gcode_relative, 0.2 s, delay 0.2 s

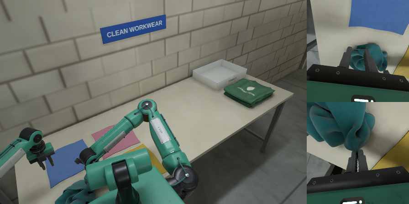R 405 47 83, -1 2 -100, 69 -72 -2, 5. L 570 231 199, -1 0 -100, 0 -100 0, 31. Base. Camera -287 86 1025, 70 -42 -58, -54 -84 -5

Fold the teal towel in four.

T1 G91 G1 X2.1 Y3.8 Z35.9 A0.0 B0.0 C0.0 S1.6
